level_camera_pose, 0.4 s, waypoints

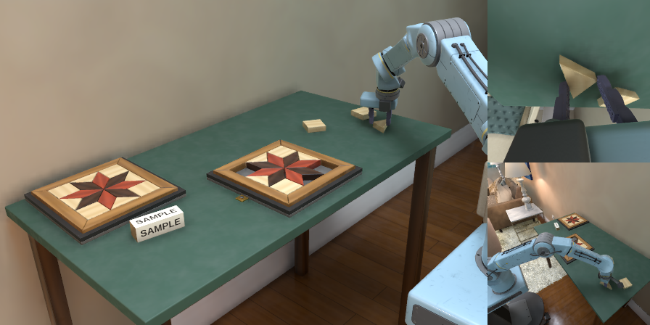R 410 629 1537, 8 98 19, -91 0 41, 39. Base. Camera 659, -2 44 90, 100 4 0
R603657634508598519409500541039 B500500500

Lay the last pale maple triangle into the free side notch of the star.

R595649624509598518411500545031
